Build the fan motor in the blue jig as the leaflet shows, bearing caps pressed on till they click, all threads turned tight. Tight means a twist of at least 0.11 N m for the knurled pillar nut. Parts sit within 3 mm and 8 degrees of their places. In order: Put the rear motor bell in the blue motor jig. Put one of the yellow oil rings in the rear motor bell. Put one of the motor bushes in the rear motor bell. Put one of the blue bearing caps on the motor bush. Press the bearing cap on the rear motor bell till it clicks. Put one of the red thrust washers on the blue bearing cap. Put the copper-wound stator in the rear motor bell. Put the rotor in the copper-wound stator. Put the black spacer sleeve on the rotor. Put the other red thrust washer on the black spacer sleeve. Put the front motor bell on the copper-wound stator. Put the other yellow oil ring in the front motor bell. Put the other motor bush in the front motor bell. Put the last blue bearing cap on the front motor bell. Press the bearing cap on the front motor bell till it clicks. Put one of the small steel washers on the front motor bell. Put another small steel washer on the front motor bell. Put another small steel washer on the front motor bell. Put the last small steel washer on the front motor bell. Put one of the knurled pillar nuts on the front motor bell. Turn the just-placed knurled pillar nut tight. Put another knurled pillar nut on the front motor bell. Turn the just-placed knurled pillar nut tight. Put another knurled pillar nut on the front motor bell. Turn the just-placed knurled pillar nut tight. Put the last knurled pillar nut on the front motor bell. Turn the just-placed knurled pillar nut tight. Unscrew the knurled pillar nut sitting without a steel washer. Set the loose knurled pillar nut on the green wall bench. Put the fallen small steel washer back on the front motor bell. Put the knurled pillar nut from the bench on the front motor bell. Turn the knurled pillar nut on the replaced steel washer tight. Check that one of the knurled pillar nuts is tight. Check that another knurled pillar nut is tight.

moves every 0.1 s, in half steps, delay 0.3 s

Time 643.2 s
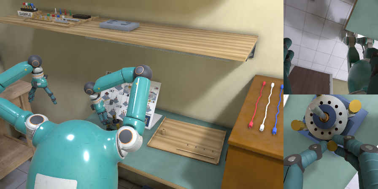C528 R453714567529595511482516403008t500487646i512510646m488513646e504631548 L362685577500600500598500479126t500575645i512426647m488426647e305662544

R496498498525576510500
R496500498511532504500t500512495i500497499
hold
hold
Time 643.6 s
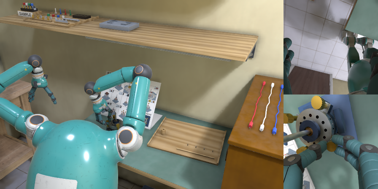C528 R453714567528595511429528436008t500486646i512509645m488513646e503629546 L362685577500600500598500479126t500575645i512426647m488426647e305662544

Rt500511495e504512510
R496500498497490500500t500505498i500499500m500498499e512524519
R494500500485452495500t500499500i500501500m500501500e522552540
R496500501472410490500t500499500i500502500m500502500
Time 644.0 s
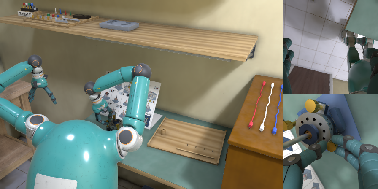C528 R453714567529595511427529438008t500486646i512509645m488513646e503630547 L362685577500600500598500479126t500575645i512426647m488426647e305662544

R496500501467390487500t500498499i500503500m500504500
R496500501465386485500t500497499i500504500m500505500
R497502500465386485500t500492499i500508500m500507500
R500502500465386485500t500494500i500509501e503522513
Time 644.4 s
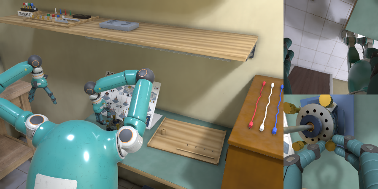C528 R452714567528595511472519406013t500483646i512512646m488515646e507639554 L362685577500600500598500479126t500575645i512426647m488426647e305662544

R499502499464386486500t500497500m500503501
R497500497464386486500i500503501
R499502499464386486500e503528516
R499502499465388485500
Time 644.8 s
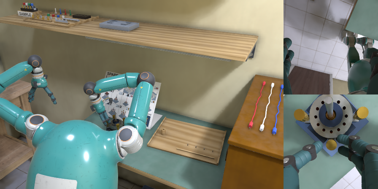C528 R452714567529595511554493416027t500477646i512521646m488521646e508645557 L362685577500600500598500479126t500575645i512426647m488426647e305662544

R499500499467388487500
R500500497465388488500e505526512
R501500499464386486500e501504501
R501500499465386485500t500505500i500495500m500495500e500500500
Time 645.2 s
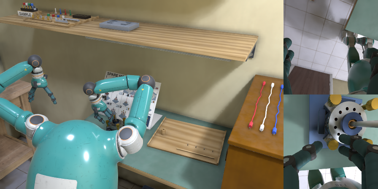C528 R452714566528595511596472499028t500477646i512522647m488521647e509652561 L362685577500600500598500479126t500575645i512426647m488426647e305662544

R500500497465386485500m500494500e500494497
R500500497464386486500t500505500i500495500m500494500e501498499
R501498499464388486500t500505500i500494500m500494500
R503500500465388488500t500505500i500495500m500499500e504506502
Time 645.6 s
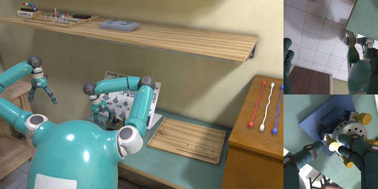C528 R452714566529595511558474577020t500481646i512518647m488517647e509653561 L362685577500600500598500479126t500575645i512426647m488426647e305662544

R501500501465386488500t500505500i500494500m500500499e504500499
R500498500467394487500t500505500i500500499e501496499
R501502499479436492500t500502499i500498499m500496499e500494497
R501500501496484498500t500505497i500496498m500492498e499486493
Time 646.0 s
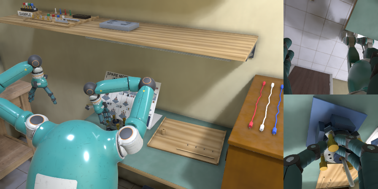C528 R452714566528595511478496597011t500486646i512513647m488516647e510653561 L362685577500600500598500479126t500575645i512426647m488426647e305662544

R500500500514542504500t500508496i500492498m500490497
R499500499528590510500t500507497i500495498m500493498e494472487
R497500500533610513500
R499500501535612515500t500507497i500496498m500492497e495468483
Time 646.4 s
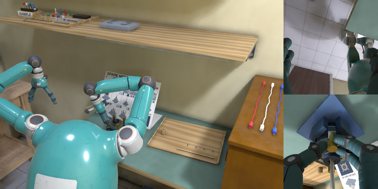C528 R452714566529595511473497596009t500487645i512511646m488514647e509651560 L362685577500600500598500479126t500575645i512426647m488426647e305662544

R499500501536610514500
R500500500535610512500i500495498
R500500500533610513500i500494498m500491497
R500498500535612515500t500508497i500493497m500490496
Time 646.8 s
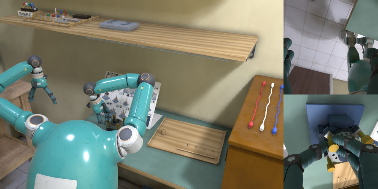C528 R452714566529595511553475581008t500488644i512511646m488515647e508644557 L362685577500600500598500479126t500575645i512426647m488426647e305662544

R500498500536612514500i500492497
R501498499535612512500
R501498499536614514500m500491497e489468478
R500498497536614514500
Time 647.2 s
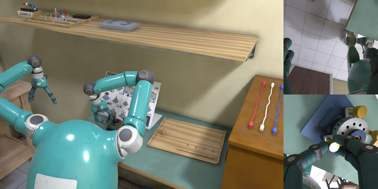C528 R452714567528595511595471509007t500488644i512511646m488514646e507640554 L362685578500600500598500479126t500575645i512426647m488426647e305662544

R500498497533610513500e486466475
R499498499533608513500m500494498e491480487
R499498499533608513500
R497500497533608513500e499496496
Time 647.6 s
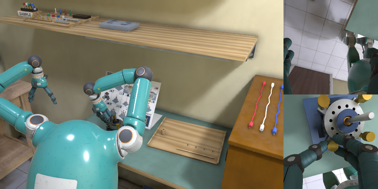C528 R452714567529595510561490422007t500487645i512511647m488512646e504633549 L362685578500600500598500479126t500575645i512426647m488426647e305662544

R497498497535608512500e497498497
R499498499533606513500e499494496
R499498499535608515500t500512495i500494497m500496499e500496497
R499498499533608513500e497496497
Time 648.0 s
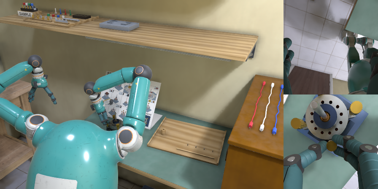C528 R453714567529595510485515402008t500486646i512510646m488512645e504632548 L362685578500600500598500479126t500575645i512426647m488426647e305662544

R499500499528584510500
R497500500514540504500t500512495i500496499
hold
hold
